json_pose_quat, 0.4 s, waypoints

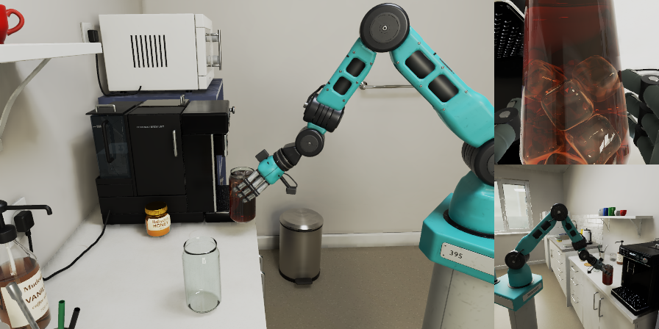R 315 -516 142, 41 -65 -64, 84 54 0, 68, tips 0 -43 121, 19 37 123, 0 39 123, -19 38 123. Camera 971 119 533, -68 -65 -33, -69 73 -1
{"arm": {"position": [0.315, -0.516, 0.142], "rotation": [0.372, 0.434, 0.794, -0.206], "gripper": 0.068, "thumb": [0.000, -0.043, 0.121], "index": [0.019, 0.037, 0.123], "middle": [0.000, 0.039, 0.123], "ring": [-0.019, 0.038, 0.123]}}

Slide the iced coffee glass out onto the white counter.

{"arm": {"position": [0.325, -0.511, 0.142], "rotation": [0.372, 0.434, 0.794, -0.207], "gripper": 0.053, "thumb": [0.000, -0.002, 0.111], "index": [0.019, 0.014, 0.120], "middle": [0.000, 0.015, 0.119], "ring": [-0.019, 0.014, 0.119]}}
